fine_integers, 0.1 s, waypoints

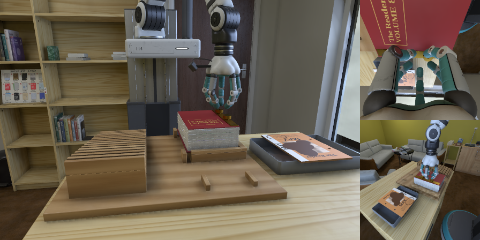R 483 228 157, 0 0 -100, -65 76 0, 37, tips 0 -27 147, 25 -8 146, 16 21 147, -16 21 146, -25 -8 146. Base. Camera 1215 17 303, -96 10 -26, 10 99 -1
48321,22798,15651,-10934,29439,12,3685,0,-2663,14661,2517,-822,14622,1554,2118,14670,-1563,2124,14633,-2544,-825,14636,0,0,0

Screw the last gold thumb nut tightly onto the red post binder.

46787,22650,15135,-15586,27267,13,3722,0,-2606,14597,2502,-827,14626,1624,2177,14581,-1591,2171,14616,-2568,-803,14624,9,-2,-2
